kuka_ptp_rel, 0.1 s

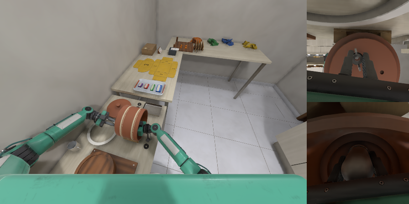R joints 11 1 -38 80 83 -43 121, 499 182 80, 19 96 -19, -90 24 37, 49. L joints 32 49 -53 70 128 -78 63, 529 291 81, -17 -89 -43, 96 -26 15, 19. Torso joints 701. Base. Head 0 48. Camera 133 2 770, 67 0 -75, 0 -100 0

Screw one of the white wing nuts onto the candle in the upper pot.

R: PTP_REL {A1 0.03, A2 -0.02, A3 0.00, A4 -0.05, A5 0.00, A6 0.00, A7 0.00}
R: GRIP(39.5)
L: PTP_REL {A1 -0.06, A2 -0.05, A3 -0.15, A4 0.80, A5 -0.34, A6 0.60, A7 0.86}
L: GRIP(0.0)
